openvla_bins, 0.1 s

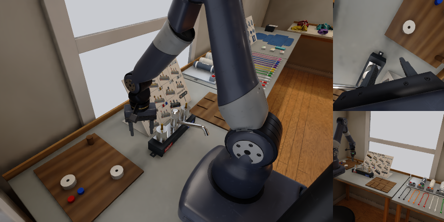R -97 80 714, -3 79 61, -98 8 -16, 64. Base. Camera 655, 3 -79 -61

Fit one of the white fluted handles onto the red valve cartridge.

121 136 125 129 117 118 147 128 128 128
